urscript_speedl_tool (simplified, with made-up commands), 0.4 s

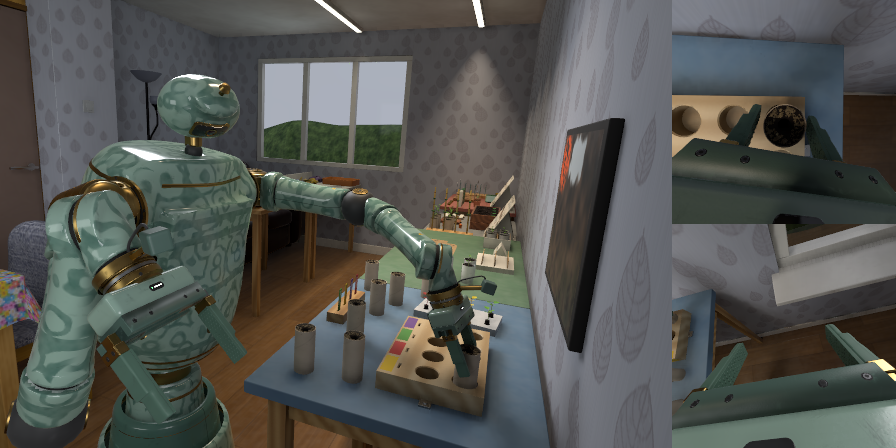R -132 260 411, 66 70 -26, -37 1 -93, 110. L 282 418 749, 37 90 -24, -55 0 -83, 62. Base. Camera 502, 1 20 98, 100 -5 0

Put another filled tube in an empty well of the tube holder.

right: speedl(in_tool([0.000, 0.000, 0.000, 0.00, 0.00, 0.00]), a=5)
right: rq_move(0)
left: speedl(in_tool([0.023, -0.002, -0.044, 0.00, 0.00, 0.00]), a=5)
left: rq_move(110)
set_base([0.000, 0.000, 0.000])
